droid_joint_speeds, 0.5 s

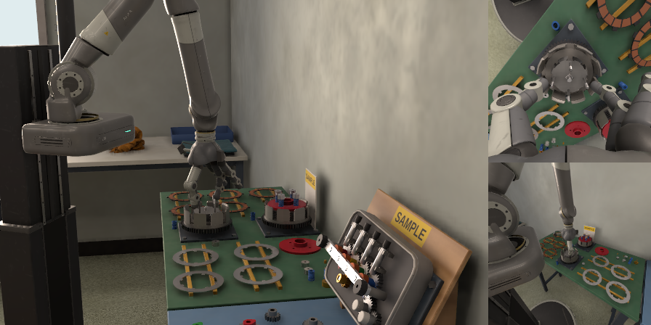R joints -27 33 4 135 -7 13 -41, 367 195 112, -1 3 -100, 30 95 2, 79, tips 0 -52 176, 30 124 157, 0 50 178, -30 124 157. Torso joints 930. Base. Camera 1012 -1365 594, -31 93 -22, 95 32 -1

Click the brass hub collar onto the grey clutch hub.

[0.29, -0.17, 0.05, -0.03, 0.38, 0.21, 0.04, 0.72, 0.000, 0.038, -0.036, 0.000, 0.000, 0.000, 0.000, -0.041, -0.036, 0.000, 0.000, 0.000, -0.001, 0.000, 0.000, 0.000]
